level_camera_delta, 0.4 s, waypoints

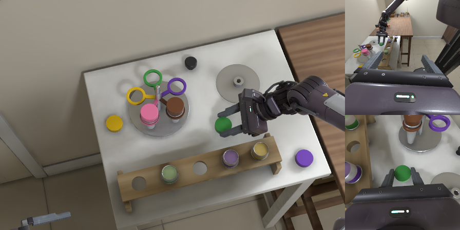R 136 1278 525, -71 70 -5, -7 0 100, 45. L -205 1036 165, 90 32 29, 27 12 -96, 110. Base. Camera 1323, 0 92 40, 100 0 0

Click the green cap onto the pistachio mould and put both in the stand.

R410421405500527501480 L500500499500500500500 B500500500
